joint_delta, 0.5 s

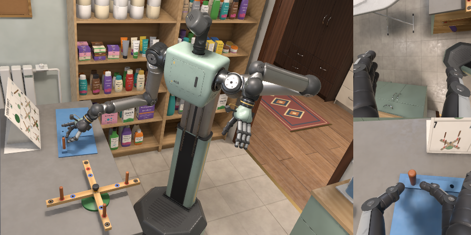R joints -14 8 23 107 -5 -52 108, 500 -491 938, 62 -34 -71, -48 -88 1, 28, tips 0 -23 144, 23 99 132, 0 22 146, -23 103 129. L joints 39 111 2 144 -84 24 -168, 360 392 1350, 42 3 -91, -59 -75 -29, 126, tips 0 76 145, 23 -74 147, 0 -74 147, -23 -74 147. Torso joints 916. Base. Camera 1455 697 2151, -73 -39 -56, -55 82 14

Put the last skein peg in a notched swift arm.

R536512493429509534490501t500499500i500503497m500500500r500500500 L503500499501499501500500 B500500500
